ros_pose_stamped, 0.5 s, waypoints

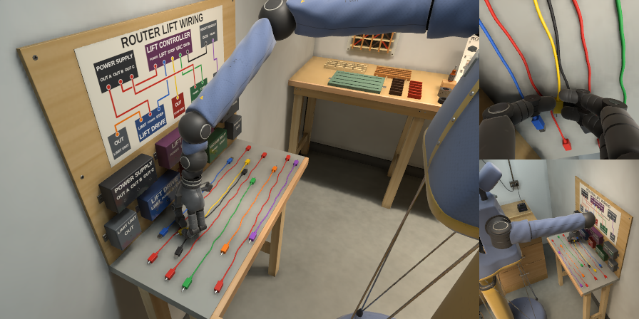R 769 139 9, 10 19 -98, -90 43 -1, 6, tips 0 -17 159, 15 9 161, -15 14 160. Base. Camera 335 681 768, 33 -74 -58, -91 -40 0
pose: {position: {x: 0.7694, y: 0.1386, z: 0.0086}, orientation: {x: -0.531, y: 0.840, z: 0.056, w: 0.094}}
gripper: {position: 0.0057}
thumb: {thumb_x: 0.0000, thumb_y: -0.0167, thumb_z: 0.1593}
index: {index_x: 0.0152, index_y: 0.0088, index_z: 0.1608}
middle: {middle_x: -0.0152, middle_y: 0.0143, middle_z: 0.1598}
base: {forward: 0.0000, left: 0.0000, turn_left: 0.000}

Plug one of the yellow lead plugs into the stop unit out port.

pose: {position: {x: 0.7697, y: 0.1374, z: 0.0164}, orientation: {x: -0.527, y: 0.843, z: 0.056, w: 0.094}}
gripper: {position: 0.0000}
thumb: {thumb_x: 0.0000, thumb_y: 0.0102, thumb_z: 0.1392}
index: {index_x: 0.0152, index_y: -0.0141, index_z: 0.1458}
middle: {middle_x: -0.0152, middle_y: -0.0073, middle_z: 0.1470}
base: {forward: 0.0000, left: 0.0002, turn_left: 0.000}
